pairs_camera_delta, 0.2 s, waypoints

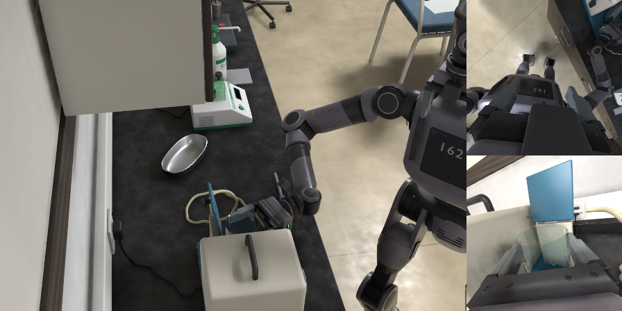R 24 189 1570, -86 32 -40, -51 -57 65, 86. L 470 -79 1349, 0 75 66, -80 -39 45, 94. Camera 2161, 0 -75 -66

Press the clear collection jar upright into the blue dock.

R: position x=+0 y=+4 z=+3 rotation rx=+0.1 ry=-0.1 rz=+0.1 grip=-10 | L: position x=+0 y=+0 z=+0
